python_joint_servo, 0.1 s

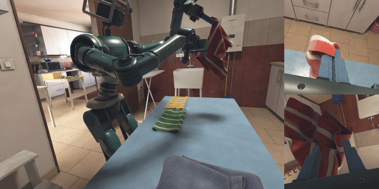R joints 72 23 -57 89 -88 48 -19, 548 77 1170, 25 90 -36, -96 28 1, 40. L joints 99 27 -54 89 51 -99 46, 598 151 1328, 79 0 -62, -1 -100 -1, 2. Torso joints 433. Base. Camera 574 -763 1172, -40 88 -25, 91 40 -8
right.servo_j([1.253, 0.395, -0.994, 1.559, -1.536, 0.843, -0.337])
right.gripper.move(0.040)
left.servo_j([1.720, 0.471, -0.940, 1.551, 0.897, -1.735, 0.797])
left.gripper.move(0.002)
torso.move(0.433)
base.move(0.000, 0.000, 0.000)

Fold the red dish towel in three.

right.servo_j([1.252, 0.341, -0.952, 1.433, -1.395, 0.931, -0.554])
left.gripper.move(0.001)
